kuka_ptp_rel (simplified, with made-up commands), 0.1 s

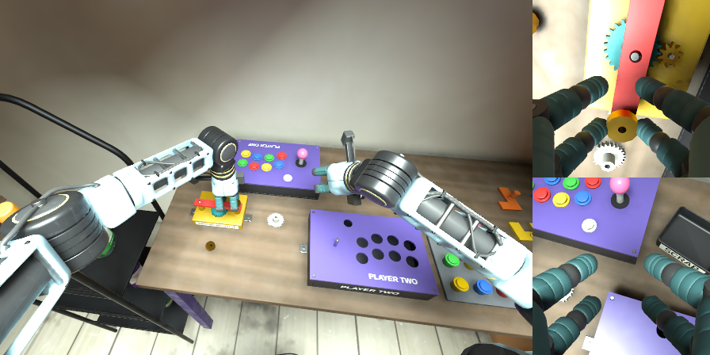R joints 17 49 -30 132 25 -81 136, 492 -209 218, 65 4 -75, 6 -100 0, 33, tips 19 -25 131, 19 24 131, -19 24 131, -19 -24 131. L joints 66 10 -82 58 68 -81 -136, 540 46 83, -1 0 -100, 100 -8 -1, 18, tips 18 17 131, 19 -17 131, -19 -17 131, -19 19 131. Torso joints 786. Base. Head -7 50. Camera 130 -10 681, 63 -8 -77, -12 -99 0

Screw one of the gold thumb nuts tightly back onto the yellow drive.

R: PTP_REL {A1 -0.04, A2 0.01, A3 -0.01, A4 0.05, A5 -0.05, A6 0.00, A7 0.03}
R: GRIP(32.7)
L: PTP_REL {A1 0.04, A2 0.02, A3 -0.11, A4 -0.07, A5 0.00, A6 0.50, A7 -2.61}
L: GRIP(31.5)
L: SET_thumb({thumb_x 0.0, thumb_y 1.0, thumb_z 0.0})
L: SET_index({index_x 0.0, index_y -1.0, index_z 0.0})
L: SET_middle({middle_x 0.0, middle_y -2.0, middle_z 0.0})
L: SET_ring({ring_x 0.0, ring_y 1.9, ring_z -0.2})
